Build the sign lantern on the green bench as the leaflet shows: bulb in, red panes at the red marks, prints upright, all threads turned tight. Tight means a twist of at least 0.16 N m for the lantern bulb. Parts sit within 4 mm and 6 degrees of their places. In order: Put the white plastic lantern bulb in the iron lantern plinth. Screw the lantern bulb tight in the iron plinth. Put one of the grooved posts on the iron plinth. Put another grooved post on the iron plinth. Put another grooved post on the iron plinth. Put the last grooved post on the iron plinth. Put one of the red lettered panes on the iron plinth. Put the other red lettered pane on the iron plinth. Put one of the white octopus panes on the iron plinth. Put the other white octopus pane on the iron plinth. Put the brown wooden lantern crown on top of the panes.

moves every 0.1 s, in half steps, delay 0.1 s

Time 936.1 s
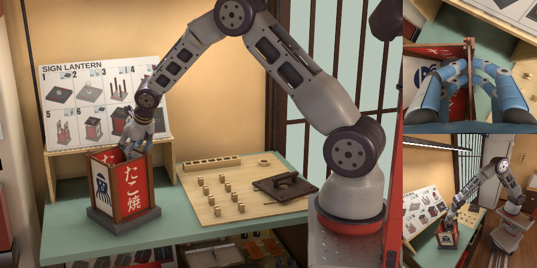C522 R437663612469589533573500568010t518486646i518512646m482512647r482487647e520547556

hold
hold
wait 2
R504476495t500497500i500503500m500503500r500497500
R509452492t500494500i500506500m500507500r500494500
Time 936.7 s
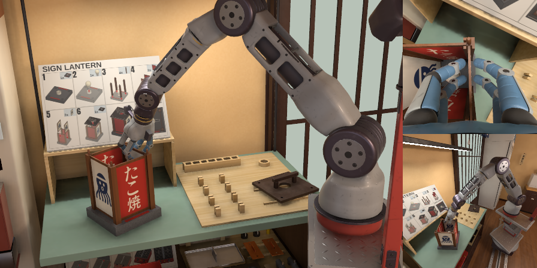C522 R437663612469589533573500568013t518485647i518515647m482514647r482485647e520547556

R511440491t500492500i500508500m500508500r500492500
R514450496500498500500
R533458510500492500500
R557468526501484502500
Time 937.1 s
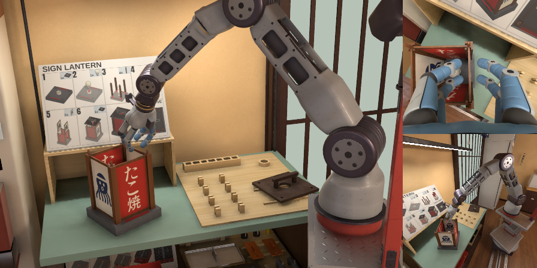C522 R439653611468589533573501568028t518478647i518522647m482522647r482478647e526541553

R573476536500478504500
R581484538500476504500
R580490537499478503500
R575494533501478502500
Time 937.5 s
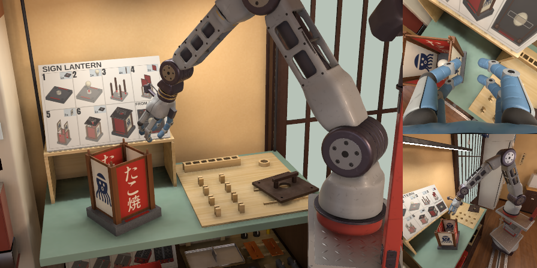C522 R455647618461588528562502579030t518477647i518523647m482523647r482477647e537535555

R573498529501478502500
R572502528499480503500
R577506527500478504500
R584508527500476504500
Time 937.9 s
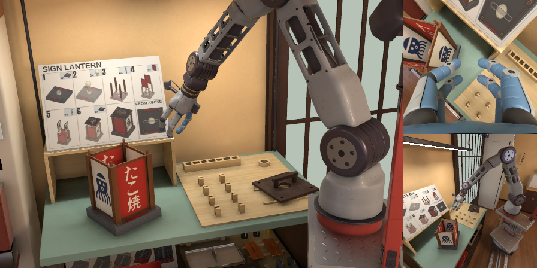C522 R470647624456587522550503587030t518477647i518523647m482523647r482477647e547531558

R595512530500474504500
R602518530500472504500
R608522531502470503500
R610526527502470503500
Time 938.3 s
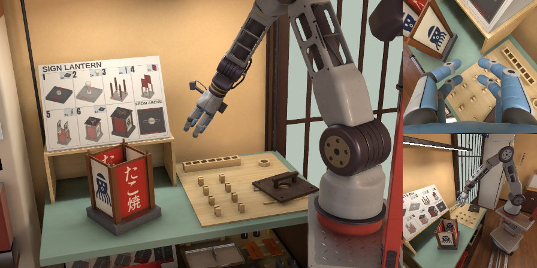C522 R489650630449585514533504594030t518477647i518523647m482523647r482477647e556530563

R610532527502470503500
R610534525500470504500
R608536524500470504500
R608540521500470504500
